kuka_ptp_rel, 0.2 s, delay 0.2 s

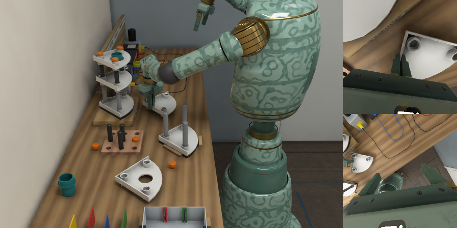R joints 62 61 -36 126 133 -142 107, 419 -309 337, 27 0 -96, 0 -100 0, 110. L joints 66 13 -83 64 92 -94 56, 517 77 42, 1 1 -100, -42 -91 -1, 3. Torso joints 389. Base. Camera -206 1451 850, 36 -80 -48, -91 -40 -2

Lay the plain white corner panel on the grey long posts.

L: PTP_REL {A1 3.67, A2 4.48, A3 0.08, A4 9.35, A5 5.85, A6 -5.68, A7 6.94}
L: GRIP(0.0)
